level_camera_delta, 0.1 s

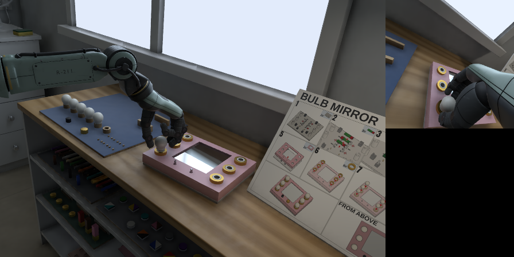R -52 421 796, 0 100 -1, 90 0 43, 41, tips 19 26 149, 31 86 150, 8 86 150, -13 49 79. Base. Camera 498, 4 43 90, 100 -9 0

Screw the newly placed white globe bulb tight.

R500500500500476500499t500500500i500500500m500500500r500500500 B500500500
